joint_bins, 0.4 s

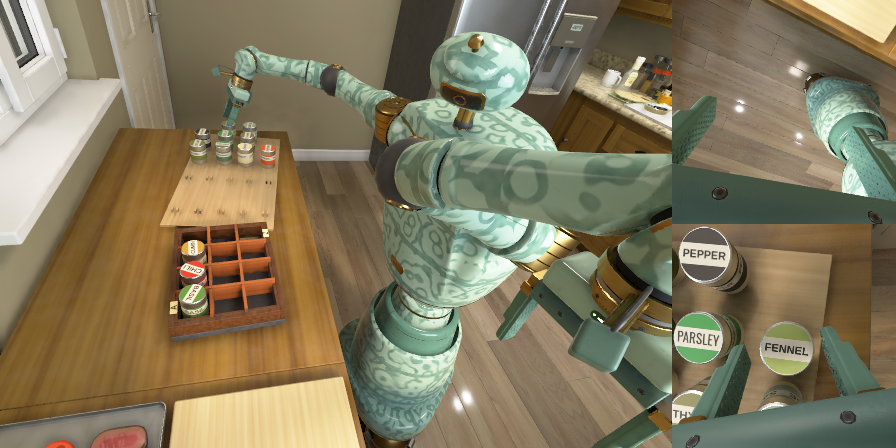R joints 90 88 -76 57 -105 86 -57, 444 -728 93, 37 -1 -93, -1 -100 1, 61. L joints 126 -14 64 102 -4 149 18, 348 452 338, 0 0 -100, 0 -100 0, 110. Torso joints 242. Base. Camera 651 509 649, -39 -68 -63, -91 40 13

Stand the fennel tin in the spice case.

118 127 123 126 142 113 130 48 128 128 128 128 128 128 128 255 128 128 128 128
